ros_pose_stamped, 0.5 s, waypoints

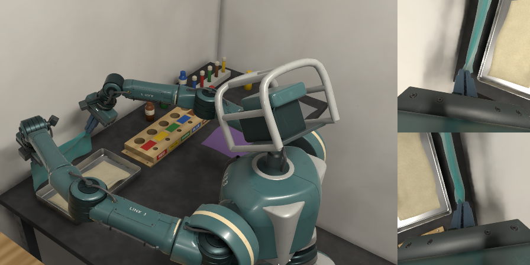R 718 -48 140, 45 19 -87, 89 -1 46, 2. L 727 174 144, 45 -21 -87, -88 2 -47, 2. Base. Camera -256 798 1031, 43 -69 -58, -83 -55 4
right_pose: {position: {x: 0.7183, y: -0.0480, z: 0.1405}, orientation: {x: 0.673, y: 0.695, z: 0.232, w: 0.100}}
right_gripper: {position: 0.0022}
left_pose: {position: {x: 0.7272, y: 0.1737, z: 0.1439}, orientation: {x: -0.658, y: 0.707, z: -0.240, w: 0.097}}
left_gripper: {position: 0.0022}
base: {forward: 0.0000, left: 0.0000, turn_left: 0.000}

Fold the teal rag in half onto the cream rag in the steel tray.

right_pose: {position: {x: 0.6877, y: -0.0466, z: 0.1393}, orientation: {x: 0.676, y: 0.699, z: 0.220, w: 0.084}}
right_gripper: {position: 0.0000}
left_pose: {position: {x: 0.6959, y: 0.1737, z: 0.1420}, orientation: {x: -0.664, y: 0.708, z: -0.226, w: 0.081}}
left_gripper: {position: 0.0000}
base: {forward: -0.0001, left: -0.0001, turn_left: 0.000}
